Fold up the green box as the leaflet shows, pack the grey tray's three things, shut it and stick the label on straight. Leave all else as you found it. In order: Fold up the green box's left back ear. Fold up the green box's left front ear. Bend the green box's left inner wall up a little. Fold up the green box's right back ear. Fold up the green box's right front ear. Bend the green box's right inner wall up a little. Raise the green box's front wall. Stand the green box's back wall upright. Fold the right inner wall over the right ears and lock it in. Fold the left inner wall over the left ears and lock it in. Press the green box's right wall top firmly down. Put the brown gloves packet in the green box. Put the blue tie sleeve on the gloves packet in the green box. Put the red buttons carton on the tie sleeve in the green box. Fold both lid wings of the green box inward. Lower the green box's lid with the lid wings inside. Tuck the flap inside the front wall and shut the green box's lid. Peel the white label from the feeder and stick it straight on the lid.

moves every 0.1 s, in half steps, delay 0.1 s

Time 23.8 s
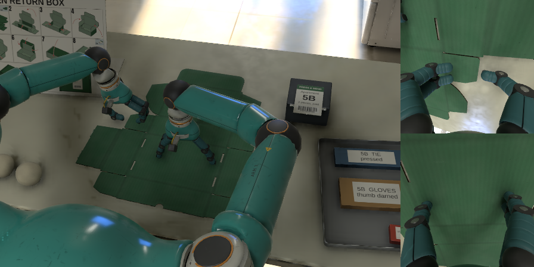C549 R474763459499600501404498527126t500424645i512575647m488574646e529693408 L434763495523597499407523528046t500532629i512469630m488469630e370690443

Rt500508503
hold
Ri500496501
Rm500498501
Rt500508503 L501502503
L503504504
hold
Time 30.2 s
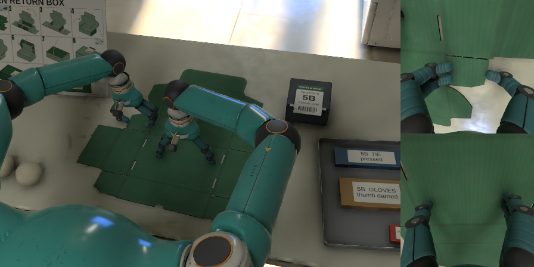C549 R474763459499600501404498527126t500425645i512573647m488574646e529693408 L440765494517598500406517531054t500539631i512468631m488468631e378690444

Ri500501500 L505492498488504468500
Ri500502500 L507488499487504465500
Rm500501500 L508484498489502466500
Ri500502499 L513478498491502472500
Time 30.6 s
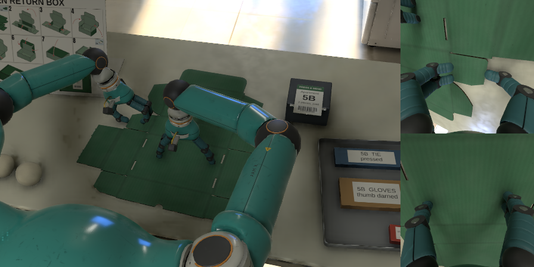C549 R474763459498600501404498527126t500425645i512573647m488574646e529693408 L439762495538592492413539530051t500539632i512470631m488470631e371694443

L516476495493502480500t500491498
Ri500502499 L522478494498502492500
R499526497497498496500t500504502 L527480492500502500500
L531482490502502505500e515476506
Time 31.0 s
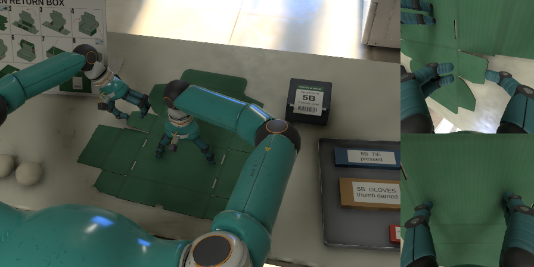C549 R474763459498600501404498527126t500424645i512574646m488574646e529693408 L440757494546588490416547529051t500538631i512470631m488470631e367694442

Rt500505502 L522488494502500513500t500494498i500502499m500502499
Rt500506502 L509488500506498515500t500494498i500505499m500505499
L501496503506498515500t500499500i500502500m500502500
L486502508505500516500
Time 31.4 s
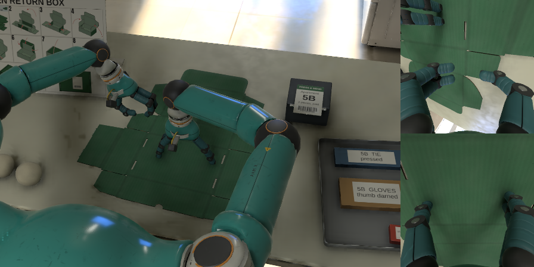C549 R474763459499600501404499527126t500425645i512575646m488575646e529693408 L444754493538592493413538530038t500528629i512473630m488473630e371689444

Rt500506503m500499501 L474510510505500516500t500505501i500496501m500496501
L470520513506500515500
L471528511504500514500i500497500m500497500
Rt500507503i500499501m500498501 L482538508501500510500
